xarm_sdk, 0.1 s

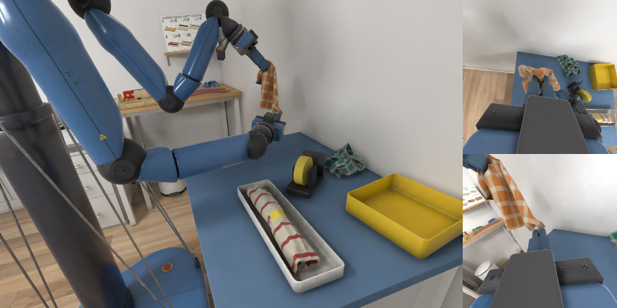R 592 34 155, 63 77 2, 76 -62 -21, 2. L 594 142 320, 64 -9 -76, -3 -100 9, 9. Base. Camera 275 -688 397, 18 89 -42, 97 -24 -10
right.set_servo_cartesian([592.0, 33.6, 154.6, -83.5, -78.1, -45.7])
right.set_gripper_position(21)
left.set_servo_cartesian([594.2, 142.2, 320.5, 173.2, -39.7, 2.4])
left.set_gripper_position(79)
base.move(0.0, 0.0, 0.0)

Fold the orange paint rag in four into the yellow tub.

right.set_servo_cartesian([588.9, 26.3, 163.7, -92.6, -73.4, -35.5])
right.set_gripper_position(0)
left.set_servo_cartesian([610.0, 144.8, 318.1, 170.9, -39.8, 3.9])
left.set_gripper_position(51)
